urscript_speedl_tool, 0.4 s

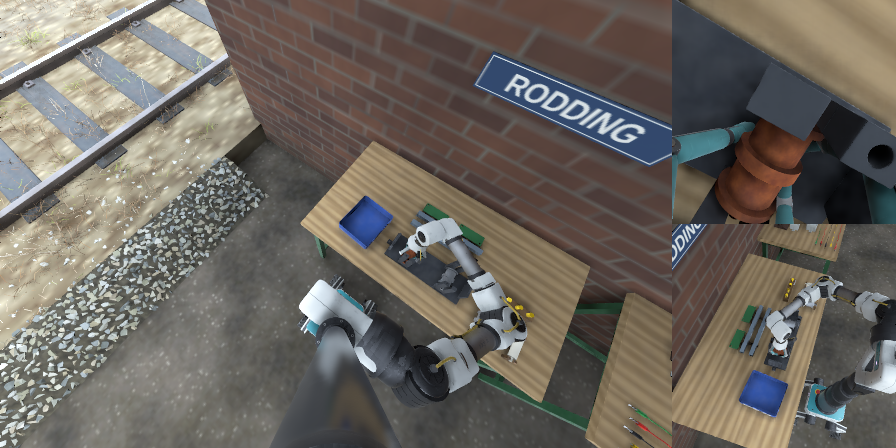R 348 1092 273, 0 100 0, -79 0 61, 26, tips 0 -37 202, 8 6 199, -9 6 200. Base. Camera 1119, -1 93 36, 100 1 0

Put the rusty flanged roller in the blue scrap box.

speedl(in_tool([-0.003, 0.001, -0.003, 0.00, 0.00, 0.00]), a=5)
rq_move(239)
set_thumb([0.000, 0.003, -0.001])
set_index([-0.002, -0.004, -0.001])
set_middle([0.000, 0.000, 0.000])
set_base([0.000, 0.000, 0.000])
